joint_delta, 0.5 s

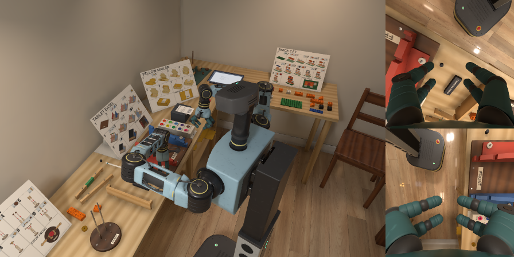R joints 108 76 -104 120 104 -86 27, 391 -280 232, -5 17 -98, 97 26 0, 22, tips 19 -19 109, 19 19 109, -19 19 109, -19 -19 109. L joints 92 14 -107 89 92 -74 28, 445 -5 122, 0 1 -100, -68 73 1, 56, tips 19 36 131, 19 -36 131, -19 -36 131, -19 36 131. Torso joints 716. Base. Camera -247 730 1212, 44 -64 -64, -82 -58 1

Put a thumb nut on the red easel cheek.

R500497500499500500501501t500500500i500500500m500500500r500500500 L499502500500500501498501t500500500i500500500m500500500r500501500 B548586501
